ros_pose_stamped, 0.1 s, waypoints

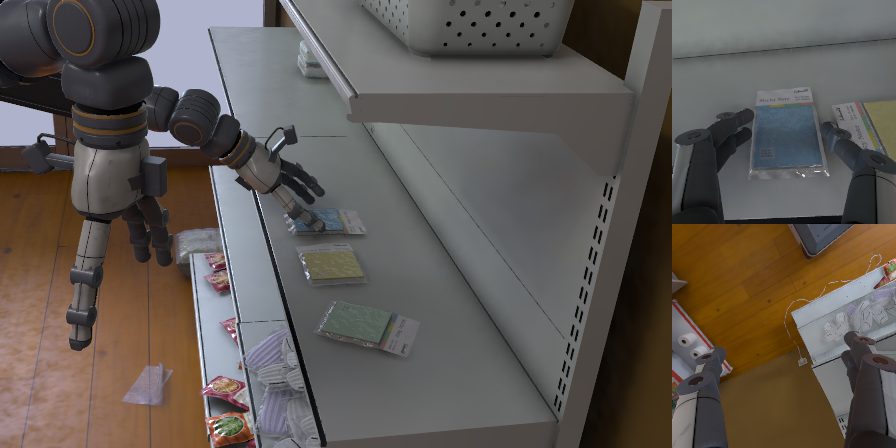R 408 -595 210, 0 0 -100, 54 84 0, 126, tips 0 -75 146, 12 74 147, -12 74 147. L 762 -130 32, 77 -11 -64, -22 -97 -10, 75, tips 0 49 146, 12 -41 147, -12 -44 146. Camera 346 -1265 618, 33 83 -45, 94 -34 7
right_pose: {position: {x: 0.4081, y: -0.5951, z: 0.2096}, orientation: {x: -0.281, y: -0.960, z: -0.001, w: 0.001}}
right_gripper: {position: 0.1261}
right_thumb: {thumb_x: 0.0000, thumb_y: -0.0749, thumb_z: 0.1456}
right_index: {index_x: 0.0115, index_y: 0.0736, index_z: 0.1467}
right_middle: {middle_x: -0.0115, middle_y: 0.0736, middle_z: 0.1467}
left_pose: {position: {x: 0.7621, y: -0.1300, z: 0.0316}, orientation: {x: 0.896, y: -0.123, z: 0.427, w: 0.001}}
left_gripper: {position: 0.0745}
left_thumb: {thumb_x: 0.0000, thumb_y: 0.0492, thumb_z: 0.1457}
left_index: {index_x: 0.0115, index_y: -0.0407, index_z: 0.1469}
left_middle: {middle_x: -0.0115, middle_y: -0.0443, middle_z: 0.1464}

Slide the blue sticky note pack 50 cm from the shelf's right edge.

right_pose: {position: {x: 0.4078, y: -0.5950, z: 0.2097}, orientation: {x: -0.279, y: -0.960, z: -0.002, w: 0.002}}
left_pose: {position: {x: 0.7313, y: -0.0975, z: 0.0716}, orientation: {x: 0.896, y: -0.119, z: 0.427, w: 0.000}}
left_gripper: {position: 0.1253}
left_thumb: {thumb_x: 0.0000, thumb_y: 0.0732, thumb_z: 0.1459}
left_index: {index_x: 0.0115, index_y: -0.0720, index_z: 0.1468}
left_middle: {middle_x: -0.0115, middle_y: -0.0717, middle_z: 0.1467}
